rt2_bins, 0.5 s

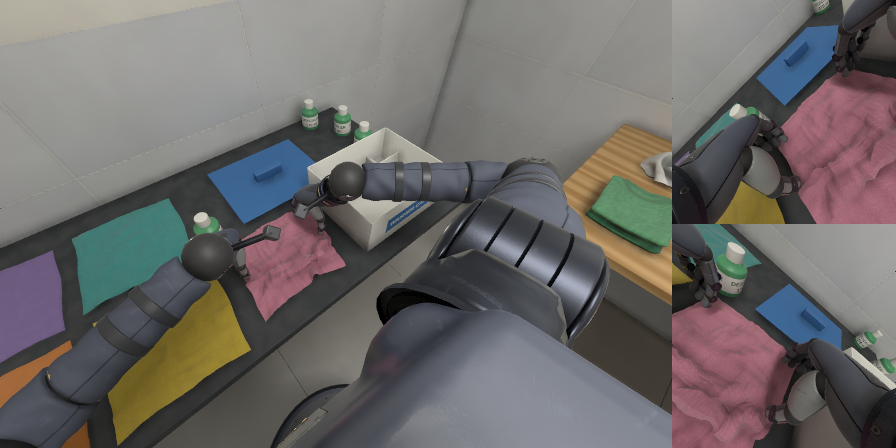R 446 -339 47, 0 5 -100, 100 -7 0, 69, tips 15 5 124, 21 89 125, 4 89 125, -12 90 122, -27 91 109. L 477 -151 47, -2 -4 -100, -92 39 0, 56, tips 15 -12 125, 21 -82 126, 4 -83 126, -12 -83 122, -28 -88 109. Base. Head -48 52. Camera 100 -56 601, 41 -46 -79, -74 -67 0

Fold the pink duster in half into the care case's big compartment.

0 111 131 106 125 128 128 70 128 128 128 128 128 128 128 128 128 128 128 128 128 128 128 112 130 107 131 126 128 69 127 130 128 128 126 128 128 126 128 128 126 128 128 126 128 128 128 128 128 128
